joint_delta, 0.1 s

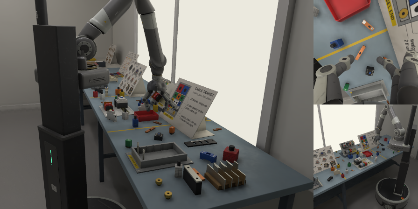R joints 33 36 3 129 -9 18 26, 409 -201 133, 1 1 -100, 56 -83 0, 65, tips 0 -45 176, 30 116 165, 0 43 178, -30 123 159. Torso joints 922. Base. Camera -770 -1126 608, 75 59 -29, 62 -78 3

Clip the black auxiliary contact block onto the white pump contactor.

R581497496509496497455501t500500500i500506495m500500500r500503497 B500500500
